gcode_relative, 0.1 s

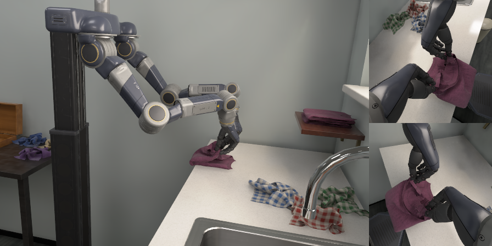R 537 -30 993, -45 8 -89, 80 47 -37, 0, tips 15 39 125, 21 54 126, 3 55 126, -13 47 122, -27 49 109. L 556 81 993, -45 8 -89, -60 72 36, 0, tips 16 -44 124, 22 -54 127, 3 -52 125, -13 -47 122, -28 -49 109. Base. Camera 460 -1343 1442, -5 97 -25, 100 7 5

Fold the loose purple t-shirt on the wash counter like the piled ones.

T1 G91 G1 X4.1 Y-0.8 Z-7.8 A0.5 B1.3 C0.3 S0.0
T2 G91 G1 X4.7 Y-1.4 Z-7.7 A0.0 B1.3 C-0.3 S0.0
